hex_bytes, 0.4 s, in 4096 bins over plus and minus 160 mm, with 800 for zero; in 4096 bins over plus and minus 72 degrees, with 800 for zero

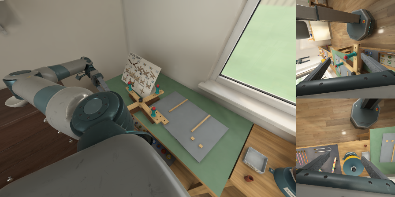R 629 304 -90, 0 100 0, -47 0 88, 128. L -262 498 515, 58 58 -57, -41 81 41, 125. Base. Head 62 45. Camera 695, 0 71 70, 100 0 0

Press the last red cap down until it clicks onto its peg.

80080080080080080000080F71F7286698B98BA053800800800800800
